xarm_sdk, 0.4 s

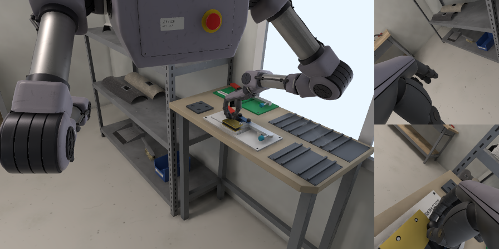R 310 -353 46, 5 4 -100, 86 50 6, 9, tips 15 34 125, 22 60 125, 5 56 125, -12 42 56, -28 39 51. L 180 300 116, 0 0 -100, -100 0 0, 96, tips 15 12 123, 26 -105 124, 5 -106 125, -16 -106 122, -40 -102 103. Base. Camera -663 224 628, 81 -31 -49, -36 -93 0
right.set_servo_cartesian([310.3, -352.6, 46.1, 176.4, -0.5, 120.0])
right.set_gripper_position(80)
right.move_thumb(15.0, 34.1, 124.5)
right.move_index(21.6, 59.9, 125.3)
right.move_middle(5.0, 56.2, 125.4)
right.move_ring(-11.7, 42.2, 55.7)
right.move_little(-27.5, 39.3, 51.4)
left.set_servo_cartesian([180.0, 299.8, 115.6, 179.9, 0.1, -89.9])
left.set_gripper_position(850)
left.move_thumb(15.0, 12.0, 123.1)
left.move_index(25.9, -105.4, 124.4)
left.move_middle(5.0, -106.2, 125.3)
left.move_ring(-16.1, -106.3, 121.7)
left.move_little(-39.7, -102.0, 103.2)
base.move(0.0, 0.0, 0.0)

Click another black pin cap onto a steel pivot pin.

right.set_servo_cartesian([309.6, -350.4, 50.7, 179.4, 0.2, 119.7])
right.set_gripper_position(101)
right.move_thumb(14.9, 32.9, 124.6)
right.move_index(21.6, 61.0, 125.4)
right.move_middle(5.0, 57.3, 125.4)
right.move_ring(-11.6, 42.3, 55.6)
right.move_little(-27.6, 38.7, 51.4)
left.set_servo_cartesian([179.9, 299.9, 115.7, 179.9, 0.1, -89.9])
base.move(0.1, 0.1, 0.0)
